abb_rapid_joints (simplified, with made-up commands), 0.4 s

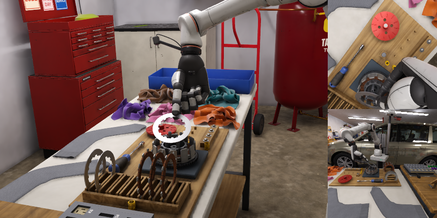R joints 5 35 76 -9 99 28, 648 100 160, -33 82 -48, 15 -45 -88, 0, tips 21 59 176, 23 76 177, 9 64 89, -15 60 80, -31 59 72. Torso joints 453. Base. Camera 11 933 506, 61 -74 -30, -78 -63 -4
MoveAbsJ [5.1,34.8,75.6,-9.1,99.2,28.5], v10, fine, tool0;
g_MoveTo 0.0;
Set_thumb [21.2,59.2,176.1];
Set_index [23.2,76.5,177.5];
Set_middle [9.4,64.3,88.9];
Set_ring [-14.6,60.3,80.1];
Set_little [-31.2,59.0,72.3];
Set_torso [453.2];
Set_base [0.0,0.0,0.0];

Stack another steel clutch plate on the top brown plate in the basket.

MoveAbsJ [6.4,35.5,75.8,-8.7,100.7,29.1], v30, fine, tool0;
Set_thumb [23.3,77.1,169.2];
Set_index [26.1,59.6,170.6];
Set_middle [9.3,64.2,88.6];
Set_ring [-14.8,59.9,80.2];
Set_little [-30.4,58.6,72.7];
